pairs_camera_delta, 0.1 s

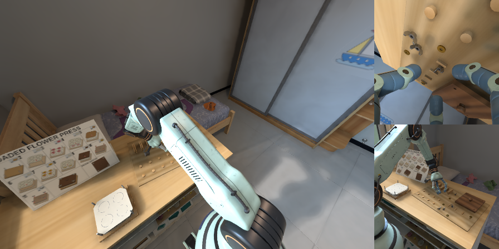R -113 133 800, 61 46 64, -41 -51 76, 44, tips 0 -30 147, 26 15 146, -26 15 146. Base. Camera 751, 0 -72 -70

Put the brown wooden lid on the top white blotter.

position x=+24 y=-36 z=+41 rotation rx=+4.5 ry=+6.7 rz=+21.8 thumb thumb_x=+0 thumb_y=+0 thumb_z=+0 index index_x=+0 index_y=+0 index_z=+0 middle middle_x=+0 middle_y=+1 middle_z=+0 | base forward=+0 left=+0 turn_left=+0.0
